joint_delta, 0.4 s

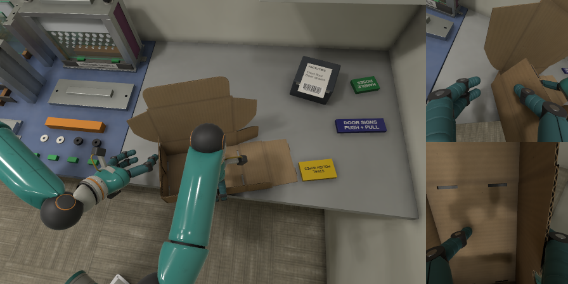R joints 110 32 -63 37 -102 95 -18, 681 -156 801, -4 -5 -100, -71 -70 7, 84, tips 0 -52 145, 12 50 147, -12 49 147. L joints 125 42 -92 111 -135 90 46, 595 24 888, 78 11 -61, 39 -86 33, 57, tips 0 38 146, 12 -36 146, -12 -36 146. Torso joints 356. Base. Camera 544 -319 1505, 29 32 -90, 60 -79 -8

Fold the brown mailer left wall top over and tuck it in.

R502473488450495506479498t500501501i500499501m500499500 L513349504221606538396501t500501499i500500501m500500500 B500500500
